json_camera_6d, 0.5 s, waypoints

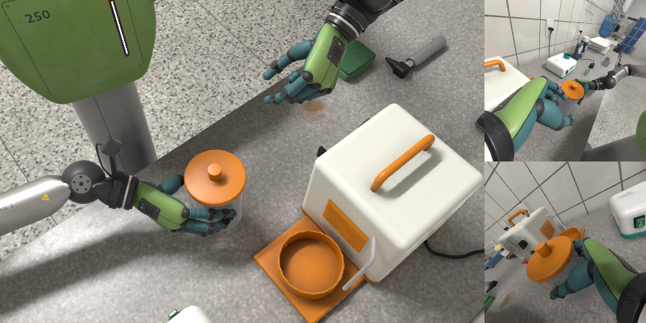R -54 54 849, 77 -24 59, 54 72 -43, 94, tips 15 -7 124, 21 104 125, 4 101 125, -13 98 122, -28 98 105. L 48 -126 787, -77 33 55, -2 -87 50, 22, tips 15 -21 125, 16 -73 126, 6 -43 74, -10 -40 66, -21 -39 59. Camera 1764, 1 -50 -87
{"right": {"position": [-0.054, 0.054, 0.849], "rotation": [0.325, -0.649, -0.688, 0.544, 0.723, -0.425], "gripper": 0.094, "thumb": [0.015, -0.007, 0.124], "index": [0.021, 0.104, 0.125], "middle": [0.004, 0.101, 0.125], "ring": [-0.013, 0.098, 0.122], "little": [-0.028, 0.098, 0.105]}, "left": {"position": [0.048, -0.126, 0.787], "rotation": [-0.640, -0.374, -0.671, -0.015, -0.867, 0.498], "gripper": 0.022, "thumb": [0.015, -0.021, 0.125], "index": [0.016, -0.073, 0.126], "middle": [0.006, -0.043, 0.074], "ring": [-0.010, -0.040, 0.066], "little": [-0.021, -0.039, 0.059]}}

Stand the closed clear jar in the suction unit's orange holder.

{"right": {"position": [-0.045, 0.047, 0.825], "rotation": [0.336, -0.652, -0.680, 0.550, 0.722, -0.420], "gripper": 0.079, "thumb": [0.014, 0.015, 0.127], "index": [0.021, 0.090, 0.128], "middle": [0.004, 0.090, 0.125], "ring": [-0.012, 0.093, 0.123], "little": [-0.028, 0.098, 0.105]}, "left": {"position": [0.049, -0.126, 0.787], "rotation": [-0.639, -0.374, -0.672, -0.016, -0.867, 0.498], "gripper": 0.021, "thumb": [0.015, -0.021, 0.125], "index": [0.015, -0.072, 0.126], "middle": [0.006, -0.044, 0.074], "ring": [-0.010, -0.040, 0.065], "little": [-0.021, -0.039, 0.059]}}
